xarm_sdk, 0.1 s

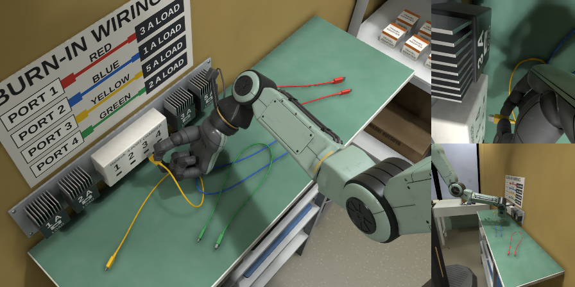R 454 -443 84, 99 13 -10, -11 11 -99, 0, tips 21 45 129, 24 67 131, 8 55 74, -14 52 67. Base. Camera 443 101 928, -12 -55 -82, -98 21 0
arm.set_servo_cartesian([453.7, -443.3, 84.2, -95.7, 7.4, -83.1])
arm.set_gripper_position(0)
arm.move_thumb(21.0, 45.2, 128.8)
arm.move_index(24.4, 67.1, 131.4)
arm.move_middle(8.1, 54.9, 74.3)
arm.move_ring(-13.5, 52.4, 66.7)
base.move(0.0, 0.0, 0.0)

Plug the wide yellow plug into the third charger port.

arm.set_servo_cartesian([452.9, -446.8, 83.6, -95.7, 7.4, -83.2])
arm.move_thumb(23.7, 55.6, 122.8)
arm.move_index(26.6, 56.4, 125.1)
arm.move_middle(8.2, 54.5, 74.6)
arm.move_ring(-13.5, 52.0, 67.0)
base.move(0.1, 0.0, 0.0)
